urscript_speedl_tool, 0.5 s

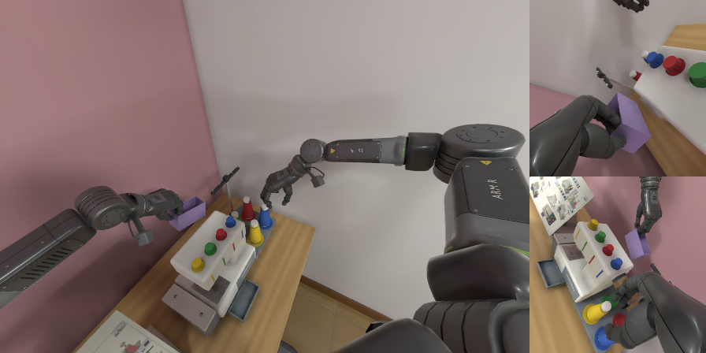R 43 466 412, 0 100 0, -100 0 -9, 34, tips 14 22 124, 24 71 126, 6 71 125, -10 41 66, -21 39 60. L -300 470 360, -21 95 23, -62 6 -78, 0, tips 15 -42 124, 24 -55 125, 6 -55 126, -10 -42 56, -22 -41 51. Base. Camera 780, 0 64 77, 100 0 0

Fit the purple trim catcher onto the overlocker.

speedl(in_tool([0.000, 0.000, 0.000, 0.00, 0.00, 0.00]), a=5) # right
rq_move(165) # right
set_thumb([0.000, 0.000, 0.000]) # right
set_index([0.000, 0.000, 0.000]) # right
set_middle([0.000, 0.000, 0.000]) # right
set_ring([0.000, 0.000, 0.000]) # right
set_little([0.000, 0.000, 0.000]) # right
speedl(in_tool([0.128, 0.043, -0.160, 0.08, -0.10, -0.14]), a=5) # left
rq_move(255) # left
set_thumb([0.000, 0.000, 0.000]) # left
set_index([0.000, 0.000, 0.000]) # left
set_middle([0.000, 0.000, 0.000]) # left
set_ring([0.000, 0.000, 0.000]) # left
set_little([0.000, 0.000, 0.000]) # left
set_base([0.000, 0.000, 0.000])
